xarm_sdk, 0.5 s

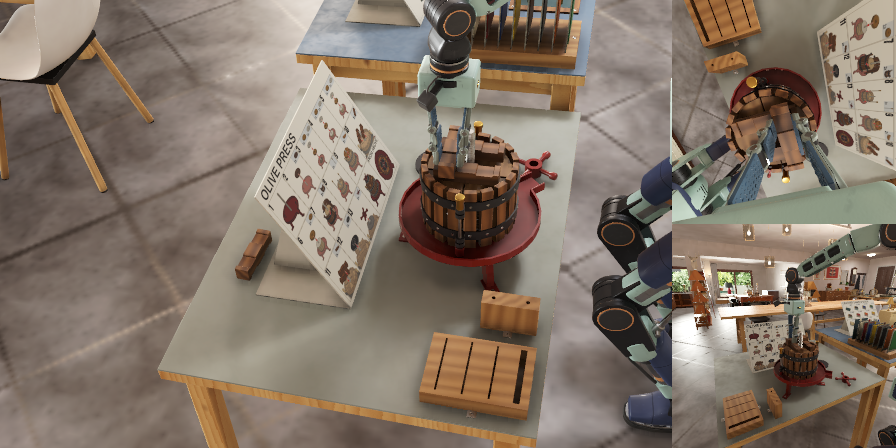R 487 323 259, 0 1 -100, 100 -1 0, 27. Base. Camera 270 1527 1274, 25 -68 -69, -96 -26 -9
arm.set_servo_cartesian([486.9, 323.2, 258.5, 179.9, -0.7, 89.6])
arm.set_gripper_position(168)
base.move(0.0, 0.0, 0.0)

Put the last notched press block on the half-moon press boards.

arm.set_servo_cartesian([486.9, 323.2, 264.9, 179.8, -0.9, 89.6])
arm.set_gripper_position(231)
